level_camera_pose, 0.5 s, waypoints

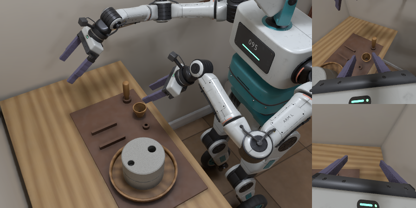R -325 789 896, -68 67 -29, -39 0 92, 128. L -9 857 835, -66 71 24, 34 -1 94, 64. Base. Camera 1869, 1 74 67, 100 -2 0
R419697474432567471461500592128 L498714459434571524534499594064 B500500500

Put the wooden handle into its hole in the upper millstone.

L480726482436567537550500587064
